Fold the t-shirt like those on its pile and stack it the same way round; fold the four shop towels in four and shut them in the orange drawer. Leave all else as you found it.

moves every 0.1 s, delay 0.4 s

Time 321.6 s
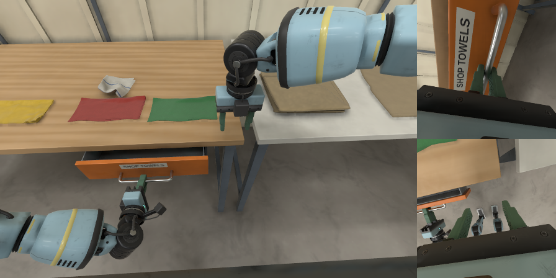C550 R518604340500600500600500506060e580526300 L444655326495527596501596473012e390588265 E497550

L501501478
L501501478
L501501478
L501501478
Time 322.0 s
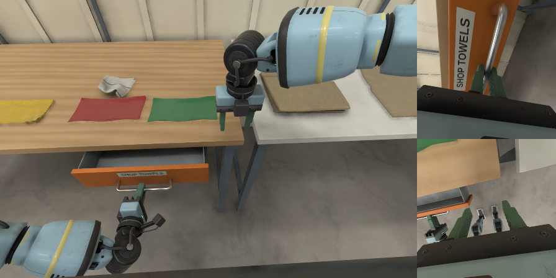C550 R518604340500600500600500506060e580526300 L444655319495527596501596473012e388590262 E497550

L501501478
L501501479
L501501479
L501501478
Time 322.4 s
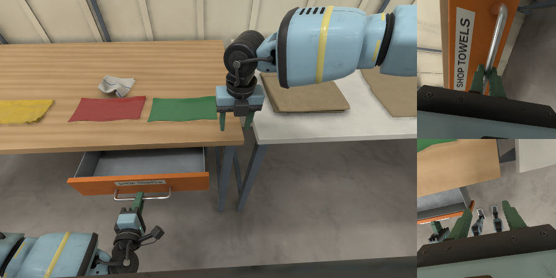C550 R518604340500600500600500506060e580526300 L445655310495527596502596473012e387592259 E497550

L501501478
L501501479
L501501482
L501502485
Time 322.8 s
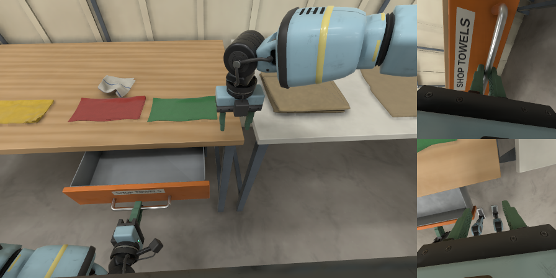C550 R518604340500600500600500506060e580526300 L445655303495527596502596474012e386594256 E497550

L501502488
L500502490
hold
hold
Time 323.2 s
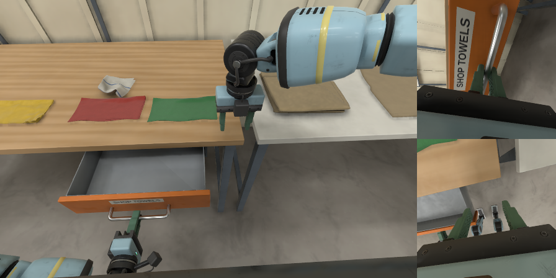C550 R518604340500600500600500506060e580526300 L445655296495526596502596474012e386596253 E497550

hold
L500502495
L500502493
L500502491
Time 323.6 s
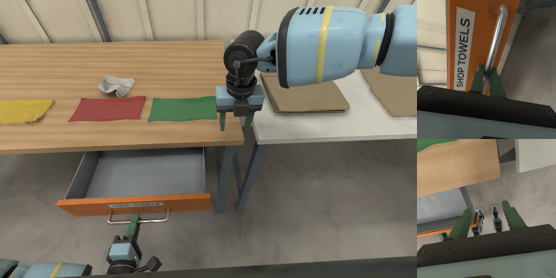C550 R518604341500600500600500506060e580526300 L445655294495526596502596474012e386597252 E497550

L500502490
L500502490
L500502491
L500502491
L500502490
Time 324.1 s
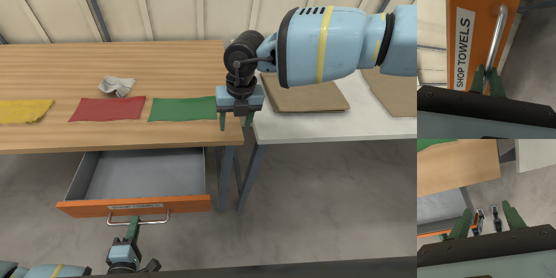C550 R518604340500600500600500506060e580526300 L445655292495526596502596474012e386597251 E497550

L500502490
L500502490
L500502490
L500502491
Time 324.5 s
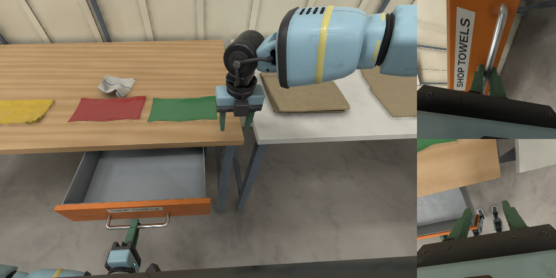C550 R518604340500600500600500506060e580526300 L446655290495526596502596474012e386598250 E497550

L500502491
L500502491
L500502490
L500502490
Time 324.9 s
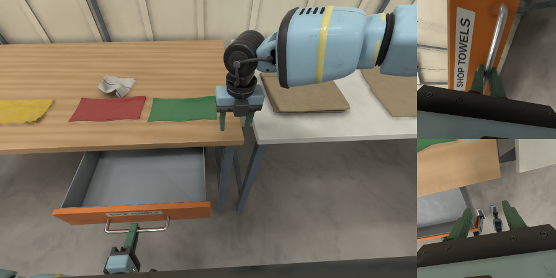C550 R518604341500600500600500506060e580526300 L446655287495526596502596474012e385599249 E497550

L500502490
L500502490
L500502490
L500502491
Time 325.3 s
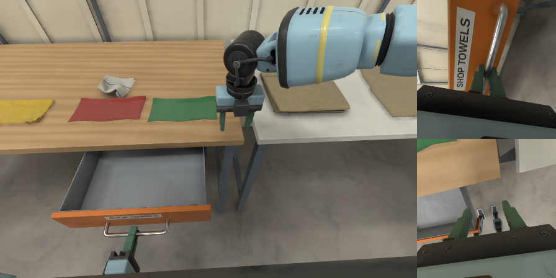C550 R518604340500600500600500506060e580526300 L446655285495526596502597474012e385599248 E497550

L500502491
L500502490
L500502490
L500502490
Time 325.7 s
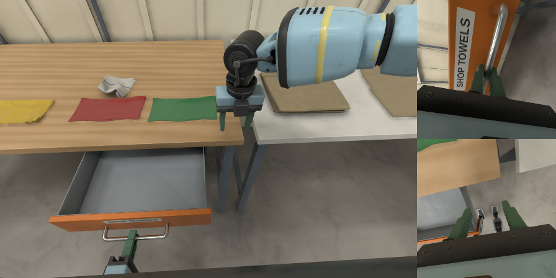C550 R518604340500600500600500506060e580526300 L446655282495526596502597474012e386600247 E497550

L500502490
L500502490
L500502490
L500502490
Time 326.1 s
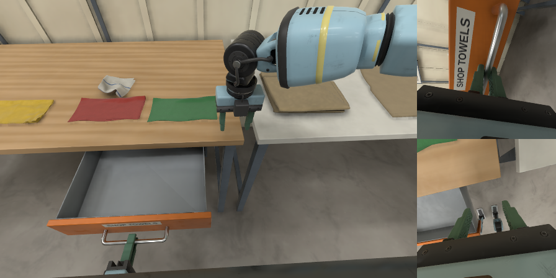C550 R518604341500600500600500506060e580526300 L446655280495526596502597474012e386601246 E497550

L500502491
L500502491
L500502491
L500502490
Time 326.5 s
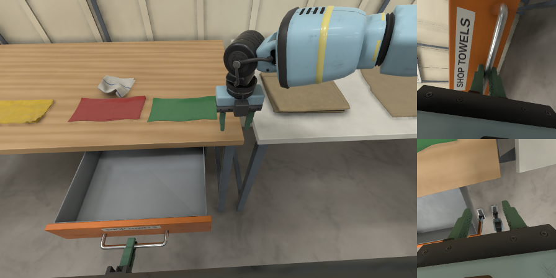C550 R518604340500600500600500506060e580526300 L446654277495526596502597474012e386602245 E497550

L500502490
L500502490
L500502491
L500502491
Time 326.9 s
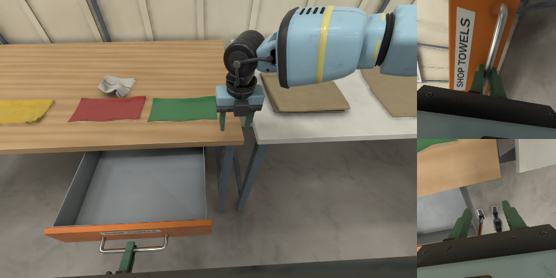C550 R518604340500600500600500506060e580526300 L446654275495526596502597474012e386602243 E497550

L500502490
L500502490
L500502490
L500502491
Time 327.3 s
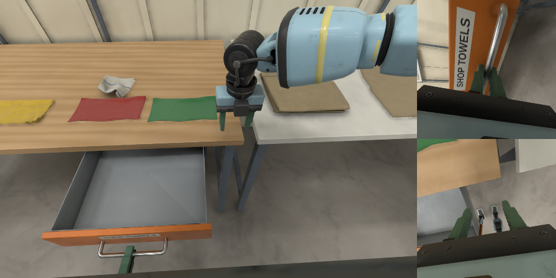C550 R518604341500600500600500506060e580526300 L446654272495526596502597474012e386603242 E497550

L500502490
L500502490
L500502491
hold
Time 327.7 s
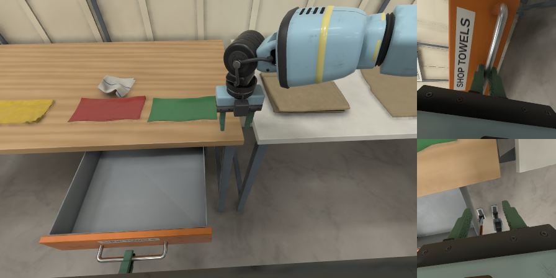C550 R518604340500600500600500506060e580526300 L447654269495526596502597474012e386604241 E497550

hold
hold
L500500500500500500500
hold
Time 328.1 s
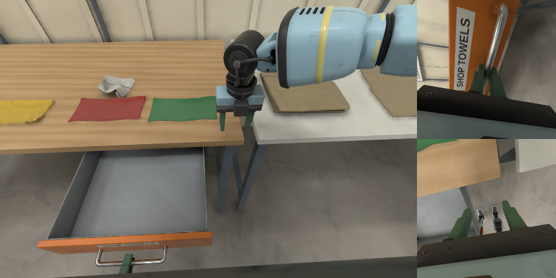C550 R518604341500600500600500506060e580526300 L447654267495526596502597474012e386605240 E497550

hold
hold
L500500500500500500524
hold
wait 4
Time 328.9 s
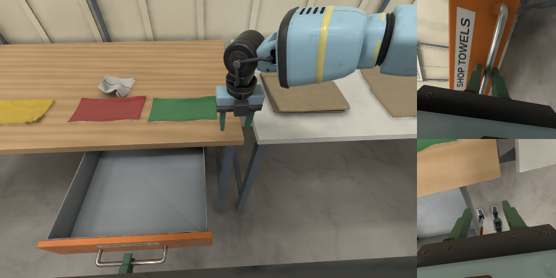C550 R518604341500600500600500506060e580526300 L447654267495526596502597474027e386605240 E497550

R498501507501500500503 L500500488499501501500e498503489
R496503514 L500497478e495504478
R493505522502500499500 L496483480502500500500e488498474
R492506527503500499500 L490468489506500500500e480489474
R494506524502500500500 L486460498507500501500e475482473
R495504518502500501500 L486456505507500501500e473477473
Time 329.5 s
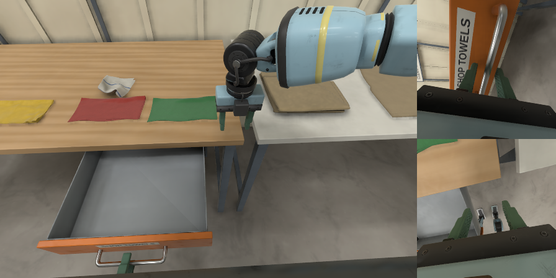C550 R518604342500600501600500505063e580527301 L447654265495526596501596474036e386605238 E497550

R496502514 L488456514506501501500e476476482
R497503511502500500500 L490459523505501500504e481477497
R498503510 L493467532502500498500e486480508
R498501511502500500500 L496476539498499496500e490482514
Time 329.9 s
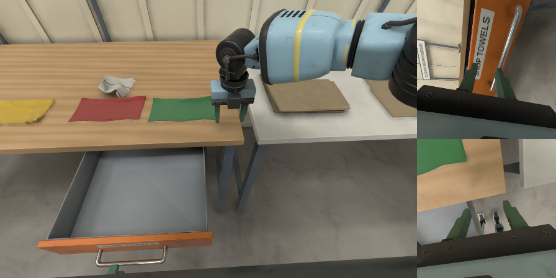C550 R515606352500600503600500505063e572531303 L443642260495521598500598479036e378601226 E497550

R498502508 L498483544496499495500e493484517
R498501507501500500500 L498486545495499495510e495485518
R498502506501500500500 L498489544494498493500e497487518
R498502505501500500500 L499491543493497490500e499489518
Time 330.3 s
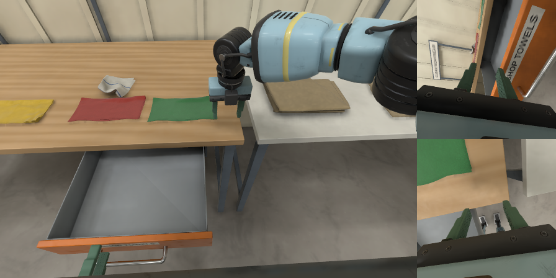C550 R513607357500600505600500505063e568533303 L439625270495515599501599485040e370591223 E497550

R499501505502500500500 L503493541493496487500e502493520
R499500504 L507494539492495485500e505497522
R500500503 L511494536492495484500e508500523
R500501502501500500500 L513495532492495484510e510501524
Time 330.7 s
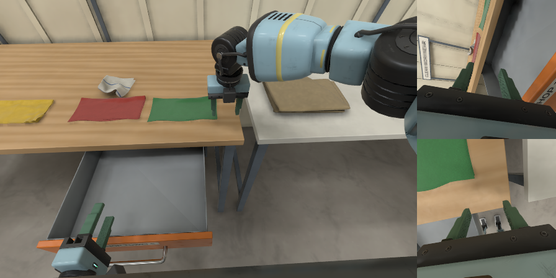C550 R512608361500600507600500505063e565535303 L438619289495523597510597478050e367584231 E497550

L514495525491494486500
R500499501 L515495518490492487500
R500499501 L518495513489491488500
L521494511489491489500
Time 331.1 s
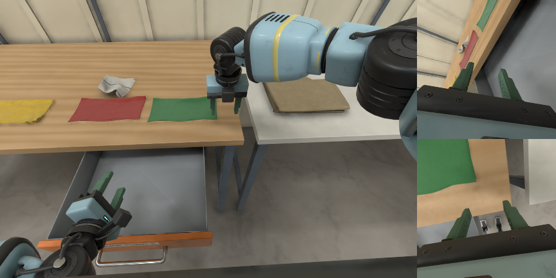C550 R512608362500600509600500505063e564535304 L441616306494535594532590469050e369583241 E497550

L524493509489490489500
L527493508488490489500
L531492508488490490500e537509531
L533491508489490490500e540507530
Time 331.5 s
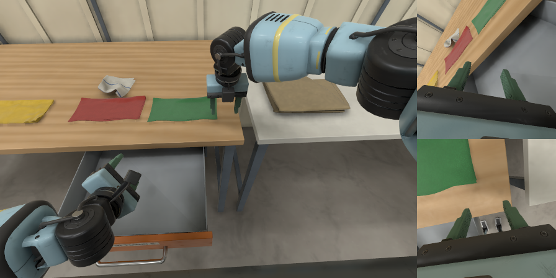C550 R512608363500600510600500505063e564535304 L448613315493549587553576462060e376586252 E497550

L535492507489491489500e542507526
L535493506489491489500
L535493506489490489500
L535493506489490489500
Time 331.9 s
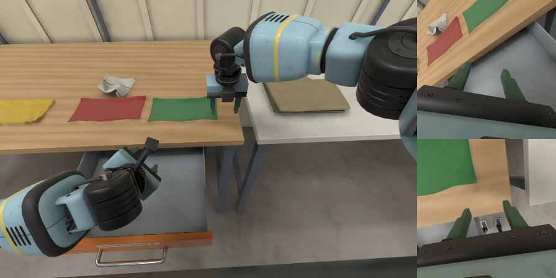C550 R512608363500600510600500505063e564535304 L459610319490565576570559459060e391591265 E497550

L534495507489490490500e538498515
L532496507489491490503e530489517
L531498508490490489500e524484517
L531499509491489490500e522482517
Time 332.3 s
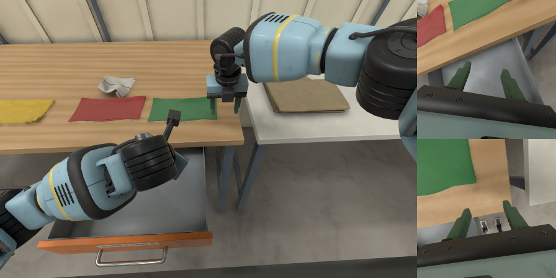C550 R512608363500600510600500505063e564535304 L475607322491578562584539462060e410594275 E497550

L534500512492488491500e525476518
L538503515493486493500e529473518
L538505517493485493500e533477514
L534507516493485493500e535488506
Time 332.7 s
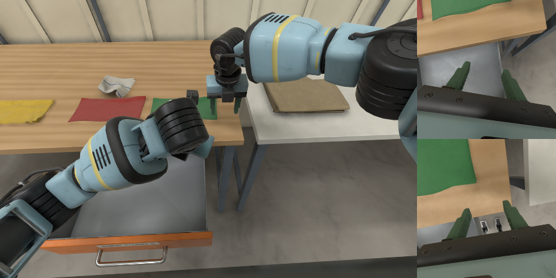C550 R512609363500600510600500505063e564536304 L489605326496588547594519471063e424590282 E497550

L526507512495488495500e529495501
L517507508497491496500
L508505505
L502502502500499499500
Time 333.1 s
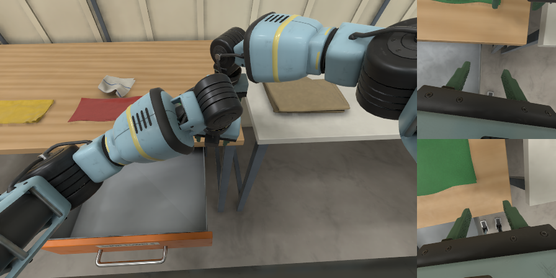C550 R512608363500600510600500505063e564535304 L505606332498594535599506490063e437580289 E497550

hold
hold
L500500500
B504503500
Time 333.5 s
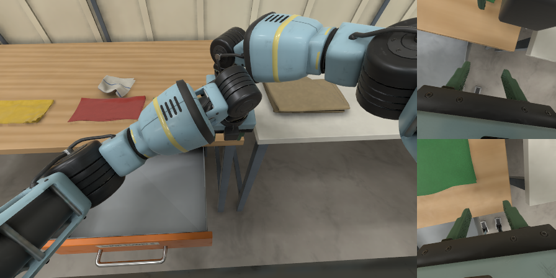C550 R512608363500600510600500505063e564535304 L513609336499595530600500504063e446578290 E497550

B510509500
B517516500
B523523500
B528528500
B532531500
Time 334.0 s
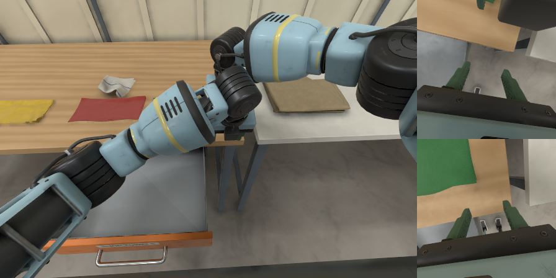C550 R511608363499600510600500505063e564535304 L513609337499595530600500504063e446578290 E497550

B535533499
B536533499
B535533500
B533532500
